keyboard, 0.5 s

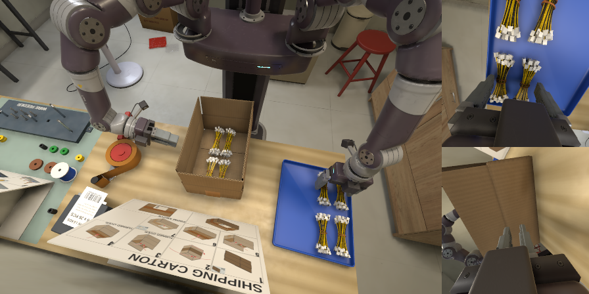R -165 583 345, 93 33 -17, -32 94 9, 20. L 359 640 198, -1 100 -5, -97 1 24, 88. Base. Camera 680, -1 88 48, 100 1 0

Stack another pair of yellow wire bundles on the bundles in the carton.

L> f8 x22
